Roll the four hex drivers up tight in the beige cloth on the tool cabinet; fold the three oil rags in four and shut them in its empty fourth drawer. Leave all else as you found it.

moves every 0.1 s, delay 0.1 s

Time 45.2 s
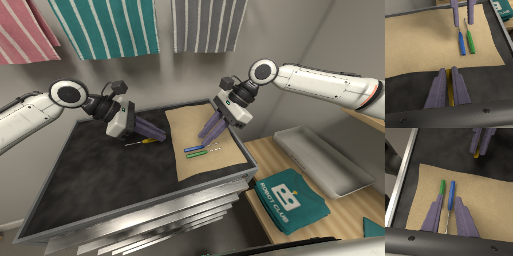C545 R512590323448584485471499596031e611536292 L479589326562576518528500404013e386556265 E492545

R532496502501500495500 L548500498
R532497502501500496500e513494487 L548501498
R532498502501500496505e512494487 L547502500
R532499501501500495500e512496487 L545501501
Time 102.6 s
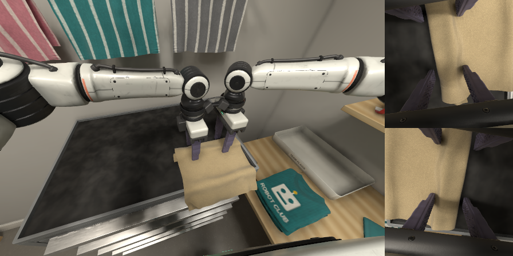C545 R528603328499600500472500596060e597524300 L500602320499600500529500404060e432525291 E492545

hold
R500501500500500500497 L500500501500500500497
hold
L500500500
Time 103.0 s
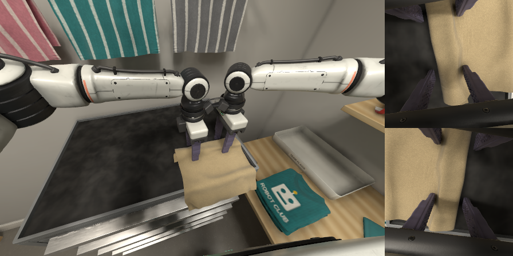C545 R528603328499600500472500596060e597524300 L500603320499600500529500404060e432525291 E492545

hold
R500501500501500500496
R500501500501500500497 L500500500500500500497
hold
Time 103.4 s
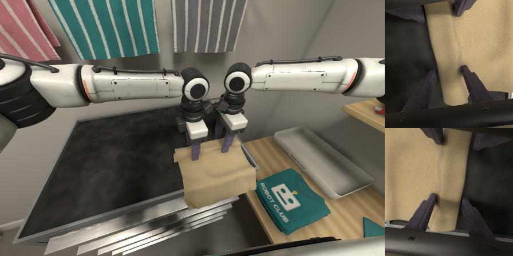C545 R528603328500600500472500596054e597524300 L500603320499600500529500404054e432525291 E492545

hold
R500501501500500500497 L500500500500500500497
hold
R500501501500500500497 L500500501500500500497
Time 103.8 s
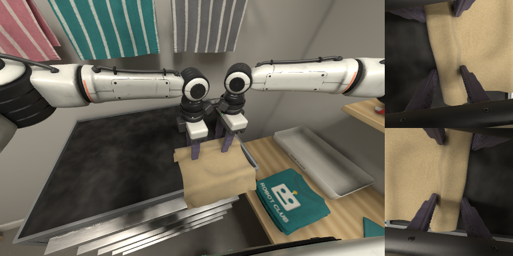C545 R528603328500600500472500596051e597524300 L500603319499600500529500404051e431525291 E492545

hold
R500501500500500500497 L500500500500500500497
hold
hold
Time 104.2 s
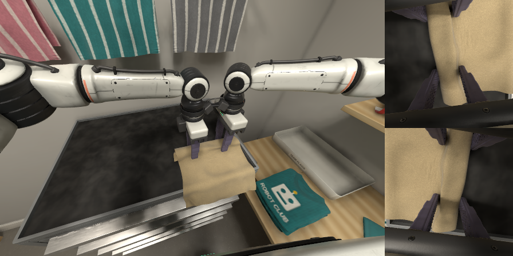C545 R528603328500600500472500596046e597524300 L500603320499600500529500404045e431525291 E492545

hold
R500501501501500500497 L500500500500500500497
R500501501501500500496 L500500500500500500496
L500500500500500500497
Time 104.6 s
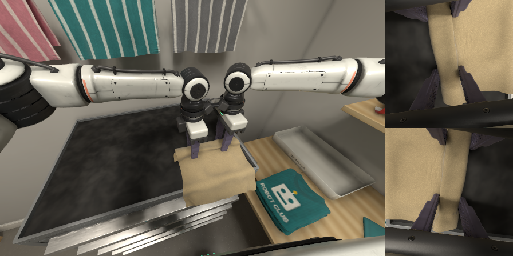C545 R528603328500600500472500596042e597524300 L500603319499600500529500404041e431525291 E492545

R500501500500500500497
hold
hold
R500501501500500500497 L500500501500500500497
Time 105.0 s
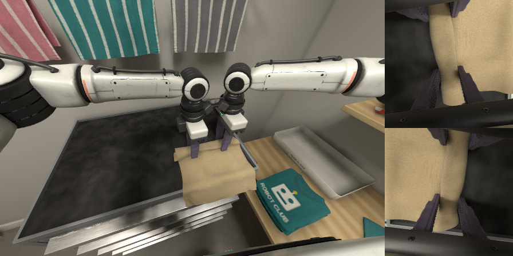C545 R528603328500600500472500596040e597524300 L500603319499600500529500404039e431525291 E492545

L500500501500500500508
R500501501500500500497 L500501500500500500497
hold
R500501500501500500497
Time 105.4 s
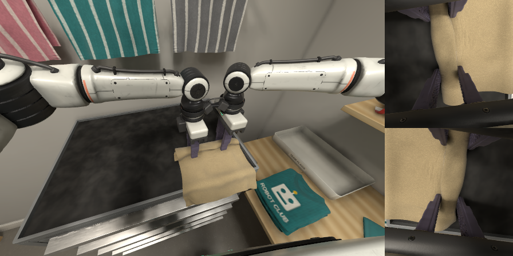C545 R528603328500600500472500596035e597524300 L500603319499600500529500404036e431525291 E492545

hold
L500500500500500500508
hold
L500500500500500500508
